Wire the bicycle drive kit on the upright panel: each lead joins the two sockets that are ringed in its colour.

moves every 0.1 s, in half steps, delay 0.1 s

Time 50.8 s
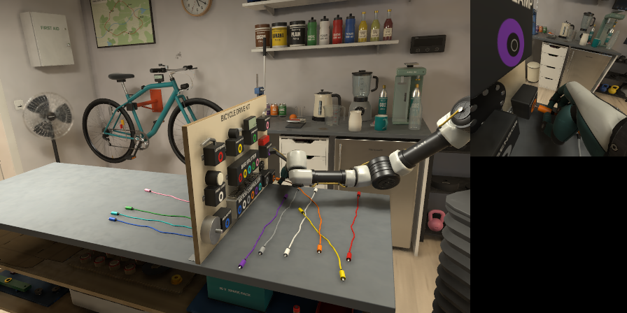C517 R543634589462586534546485588001t519534606i519556608m507545563r490543556l478542551e628608531

R492496502
Rt500505498i501494497
Rt500506497i501493496
R498496501t501507497i502492496
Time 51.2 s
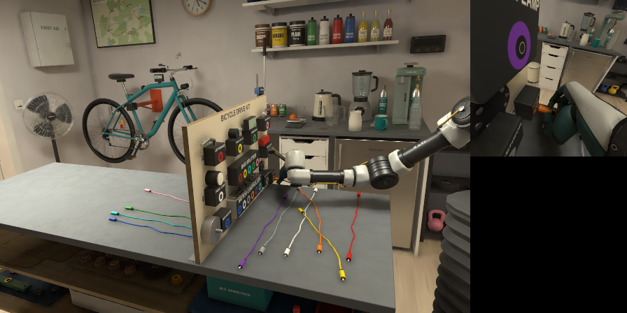C517 R542634589462586535546485588001t518534606i519556608m507545563r490543556l478542551e626607530

Rt501508496i502491495
Rt502509496i502490494
Rt502512494i502488492
R490494499t503519489i504482487m500500501r500500501l501500501
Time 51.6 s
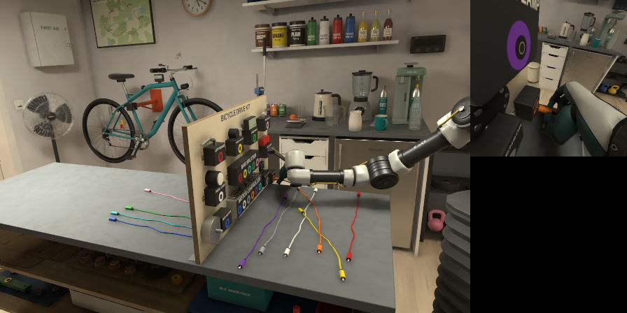C517 R542634590462586535546485588001t517535606i519556607m507545563r490543556l478542551e626607530

R482494501t504523486i505479484
R476492503
R476492503i505478484m500500499r500500499
R478492502t505522486l500500499
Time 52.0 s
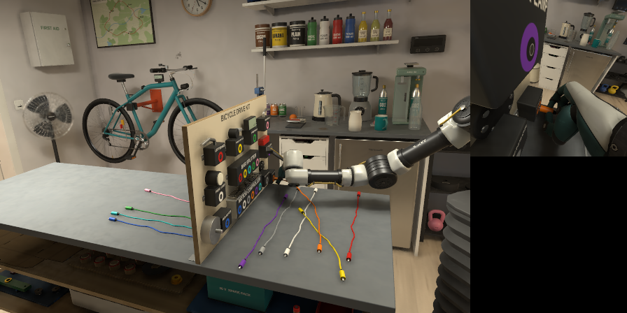C517 R540634590463586535546485587000t516536605i519556608m507545564r490543557l479542552e624606528

R486492499
R493492500
R500494500
R500494500
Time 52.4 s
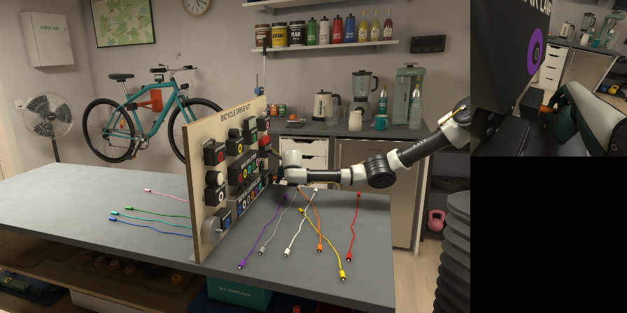C517 R540634590463586535546485588000t515536605i518557608m507545563r490543556l478542551e623605528

R499494498
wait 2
R501494497t503513493i503486492
R502494496t500501499i500498499
Rt500498500i500502500
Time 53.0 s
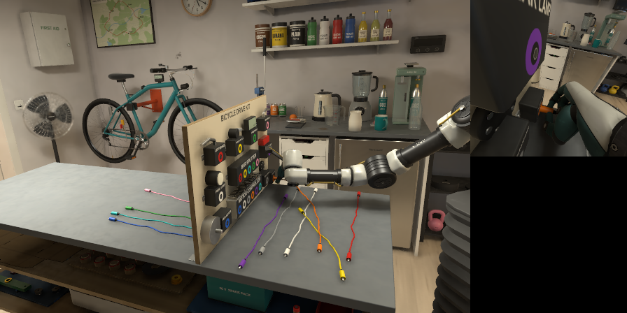C517 R540633590462586535546485588000t515536605i518557608m507545563r490543556l478542551e624606528

R503496498t500496500i500504500
R503494498t500494500i499507499m500499502r500499502l500499501
R505492497t501493500i499507499m500499506r500499504l500498504
R506490494t501498501i499504500m500499509l501497504
